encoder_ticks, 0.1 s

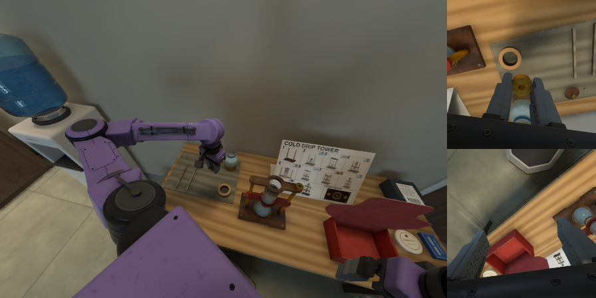R joints 151 57 62 142 -21 -100 105, 281 -159 414, 0 0 -100, 0 100 0, 94. L joints 70 94 105 135 -60 -103 80, 349 337 264, 0 0 -100, -11 99 0, 27. Torso joints 820. Base. Head 43 48. Camera 108 54 794, 49 46 -74, 68 -73 0
3765,2698,2751,3667,1814,911,3247,94,2848,3118,3240,3589,1363,873,2962,27,820,0,0,2048,2537,2593

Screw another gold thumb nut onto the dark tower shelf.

3765,2699,2751,3667,1814,910,3247,94,2911,2954,3270,3558,1467,734,3373,22,820,0,0,2048,2537,2593
